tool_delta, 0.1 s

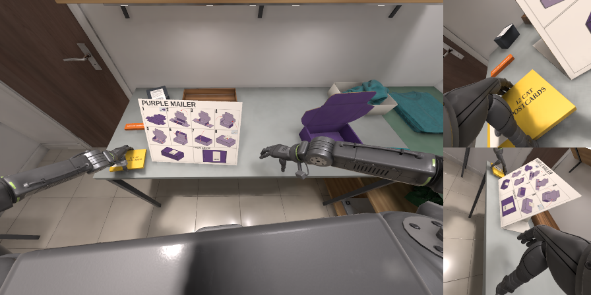R 209 549 274, -1 100 -1, -77 0 63, 81, tips 13 -10 103, 18 89 104, 3 90 106, -11 90 102, -23 86 87. L -448 642 335, 0 100 0, 13 0 -99, 81, tips 12 16 100, 17 -98 98, 3 -99 100, -10 -98 97, -24 -92 83. Base. Head -6 57. Camera 661, 0 84 54, 100 0 0

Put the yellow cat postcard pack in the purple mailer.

R500500500500500500500t500500500i500500500m500500500r500500500l500500500 L501500439t500486504i500508503m500503500r500502501l500500500 B500500500
